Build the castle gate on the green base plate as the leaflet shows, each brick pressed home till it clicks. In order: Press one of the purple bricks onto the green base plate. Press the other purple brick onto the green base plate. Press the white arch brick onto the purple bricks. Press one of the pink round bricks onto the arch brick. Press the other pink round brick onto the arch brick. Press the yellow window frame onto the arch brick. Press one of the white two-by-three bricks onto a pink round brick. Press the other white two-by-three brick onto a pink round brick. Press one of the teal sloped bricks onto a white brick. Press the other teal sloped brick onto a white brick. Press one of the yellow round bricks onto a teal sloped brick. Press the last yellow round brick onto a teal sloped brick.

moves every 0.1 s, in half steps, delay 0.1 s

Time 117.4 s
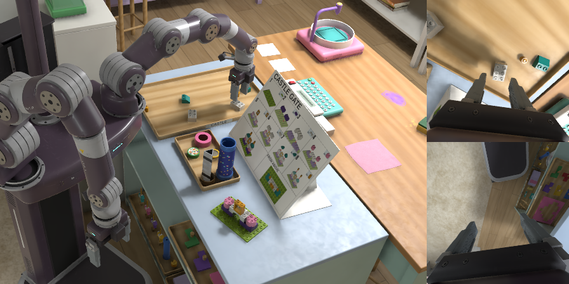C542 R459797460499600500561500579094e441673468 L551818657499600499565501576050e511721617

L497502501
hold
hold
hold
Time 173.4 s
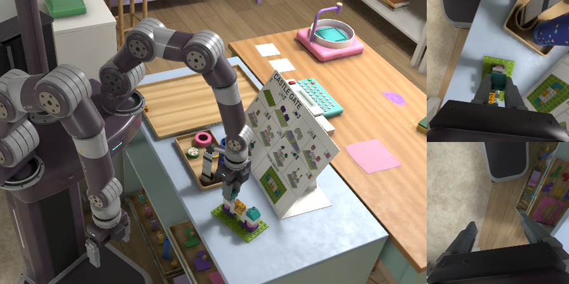C542 R459797460499600500561500579094e441673468 L540811528500600500570500571030e512691540

L498506499
L499508502
L499510502
L497512501
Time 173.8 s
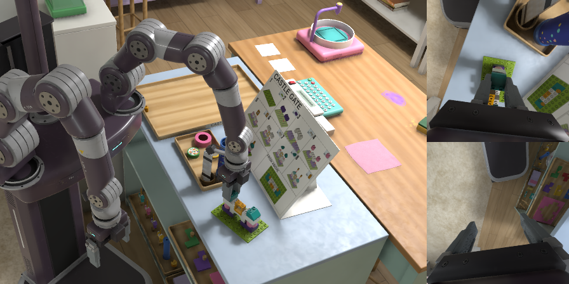C542 R459797460499600500561500579094e441673468 L540813528500600500571500571030e513692540

L498514499
L498514499
L498510499
L498512499
L498514499
hold
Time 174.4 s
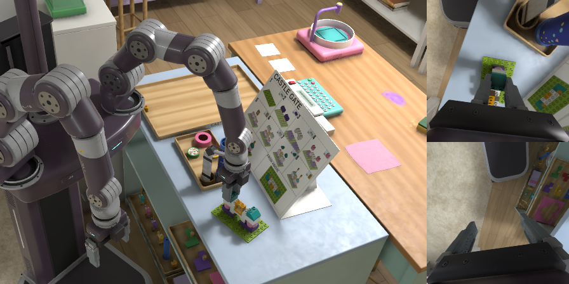C542 R459797460499600500561500579094e441673468 L540814528500600500570500571030e513693539

hold
L500500500
L498500499
hold
L496500500500500500518
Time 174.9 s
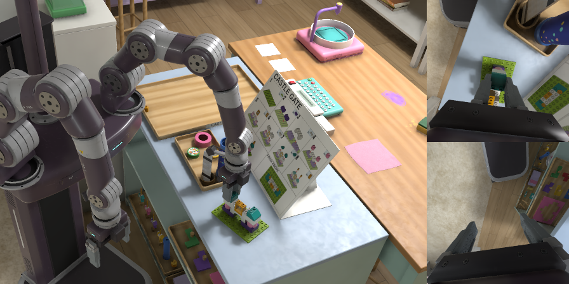C542 R459797460499600500561500579094e441673468 L541814528500600500570500571030e513693539

hold
hold
hold
hold
hold
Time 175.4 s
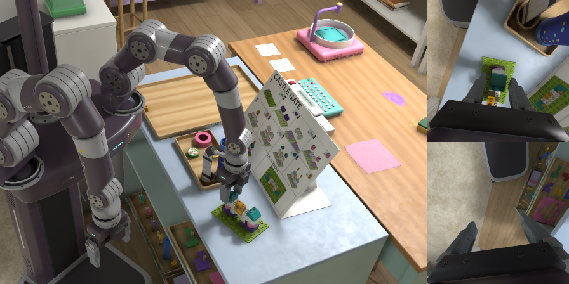C542 R459797460499600500561500579094e441673468 L540814528500600500570500571048e513693539

Re487504506 L497474501
L497448501
L495426507
L495410513499502502500
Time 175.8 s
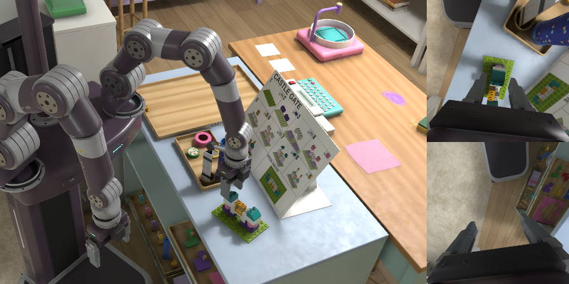C542 R459797460499600500561500579094e439673469 L540804528500600500570500571048e508686542

L495408530499504502500
L493410551502508501485
L491426574502512501500
L489444590501514503500
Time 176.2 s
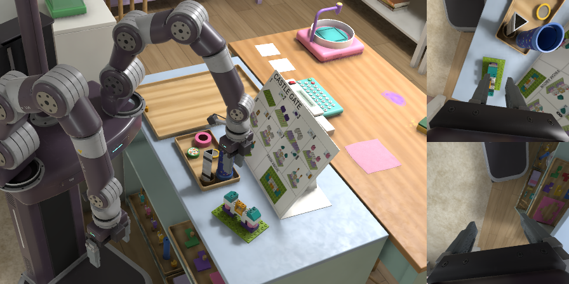C542 R459797460499600501561500579094e439674469 L539786539500600500575500567033e498673551

L488464600501514503500
L487476606504514501500
L489488609506516502500
L491496608506516502500
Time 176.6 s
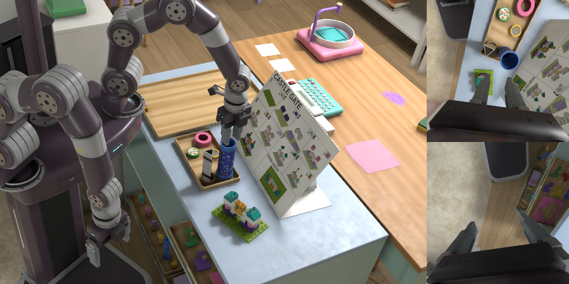C542 R459797460499600501561500579094e439674469 L537780561499600500582501558033e494668562

L492504610507516503500
L493510609507516503500
L497514608506516502500
L499516609506516502500
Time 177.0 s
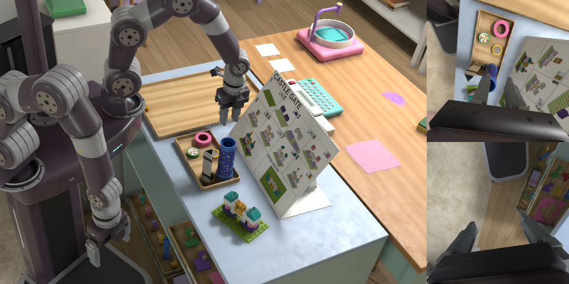C542 R459797460499600501561500579094e439674469 L537783584498600503588501547033e496670573

L499520609507516503500
L502524608508516501500
L505528605506516500500
L508528603506516500500
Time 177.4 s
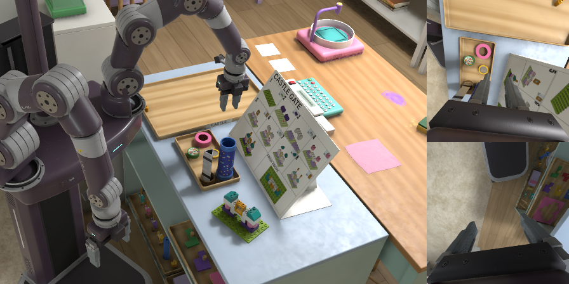C542 R459797460499600500561500579094e439674469 L538788607497600506593501536033e500676585

L510530604508516501500
L510532602508516501500
L513534601506516500500
L516536600506516500500
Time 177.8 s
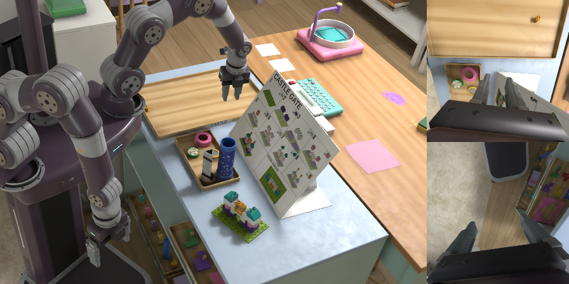C542 R459797460499600500561500579094e439674469 L541796629497599510597501525033e505686597

L516538598506514500500
L518540599506514500500
L519542597505516498500
L520544595505516498500
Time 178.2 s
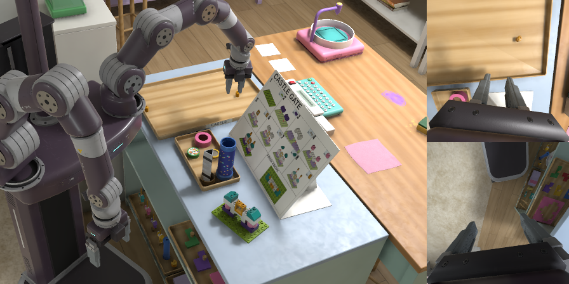C542 R459797460499600500561500579094e439674469 L546805650497599512599501513033e508700610

L521546596504514500500
L521546591503514499500
L517540575503512497500
L511532556503508497500
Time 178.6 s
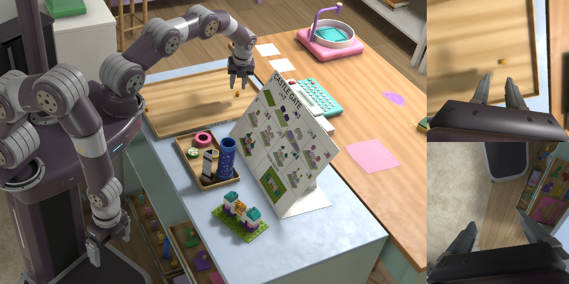C542 R459797461499600500561500579094e439674469 L550815669499599513600501504033e510720619

L508520535503506499500
L503512520
L500504511
hold
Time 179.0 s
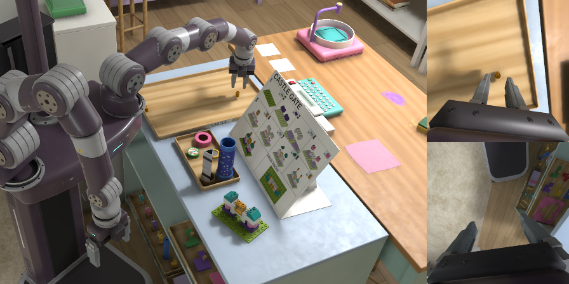C542 R459797460499600500561500579094e439674469 L552818675499599514600501501033e510729622

hold
hold
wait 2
L497498497
hold
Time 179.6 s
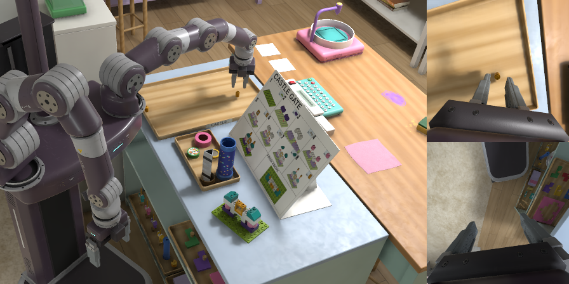C542 R459797460499600500561500579094e439674469 L552818675499599514600500501033e510729622

L499498497
hold
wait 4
L497516497
L497532497
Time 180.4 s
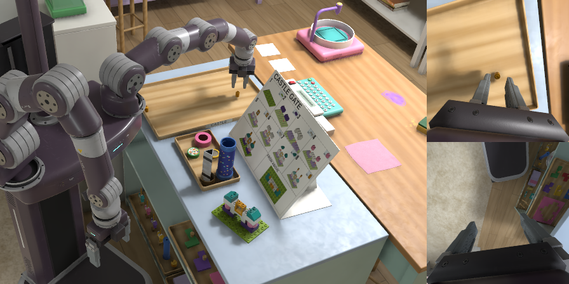C542 R459797460499600500561500579094e439674469 L552819675500599514600500501033e510730622

L497538497
L498534499
L498524499
L498512499
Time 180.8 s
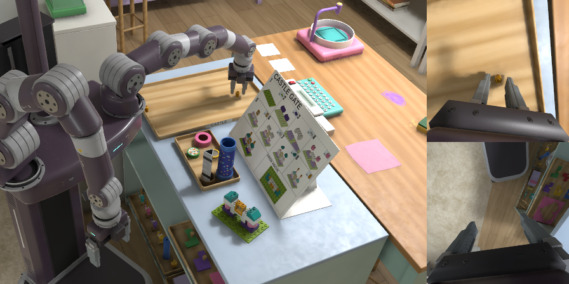C542 R459797460499600500561500579094e439674469 L551827674499599514600501501033e510738621

hold
hold
L499498497501502498466
hold
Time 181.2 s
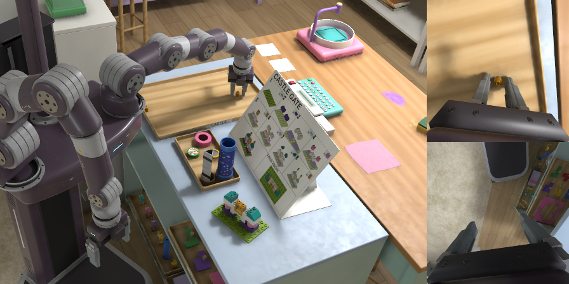C542 R459797460499600500561500579094e439674469 L551828674500599514600500501033e510738621

L496498499500500500500
hold
hold
hold
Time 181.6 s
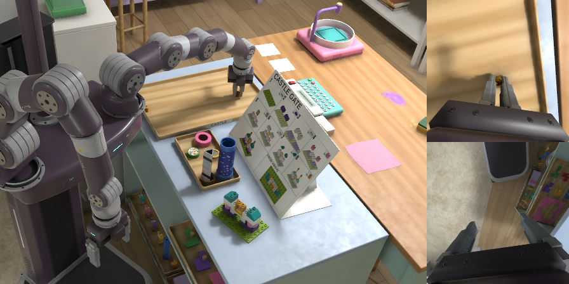C542 R459797460499600500561500579094e439674469 L551828674500599514600500500014e510738621

L499474497
L496450494
L487440472500496500500
L474440443499490502500
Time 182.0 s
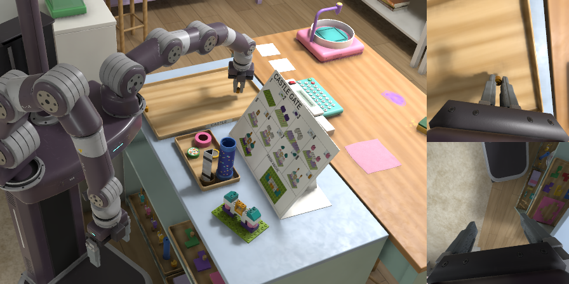C542 R459797460499600500561500579094e439674469 L551820672500599515600499502014e510726621

L465442423499488502500
L461446412497486501500
L460450408497484501500
L463452407497486501500
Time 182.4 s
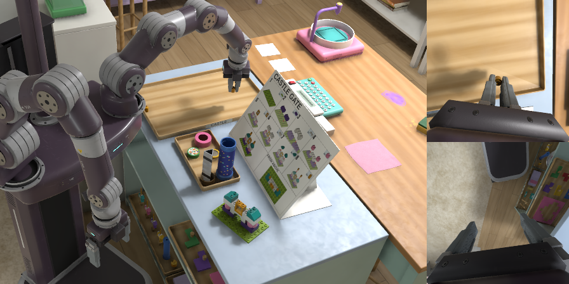C542 R459797460499600500561500579094e439674469 L543809654499599515599499512014e507702612

L465454406497486501500
L465454406497484503500
L468454404497484503500
L470456403497486501500
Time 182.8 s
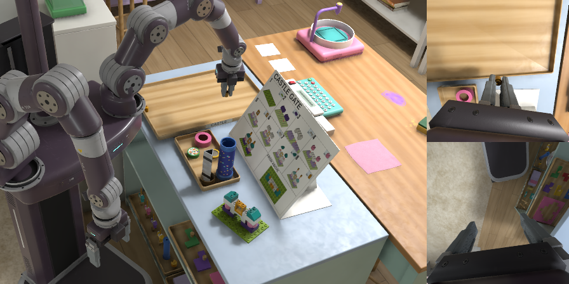C542 R459797460499600500561500579094e439674469 L536799634497599515597500523014e503687599

L474458400497486501500
L476458399497484501500
L481460399497484501500
L485462398497484501500
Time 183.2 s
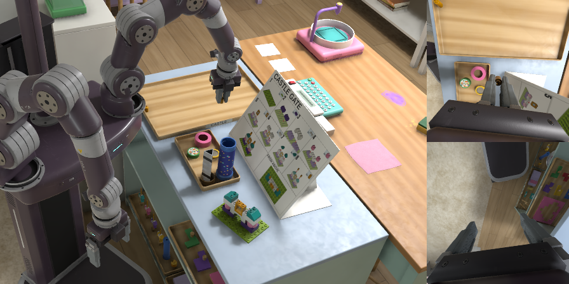C542 R459797460499600500561500579094e439674469 L531790612496599514594499533014e498676585

L490464396497484501500
L495466395497484501500
L499470395497484501500
L504472394497484501500
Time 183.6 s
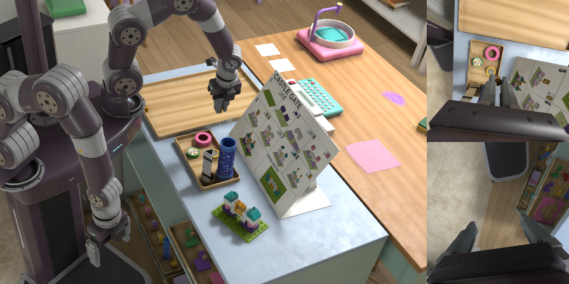C542 R459797460499600500561500579094e439674469 L530783590494599514590500544014e493670572

L509474392496484500500
L511478391496484499500
L516484391498484499500
L520490392497484501500
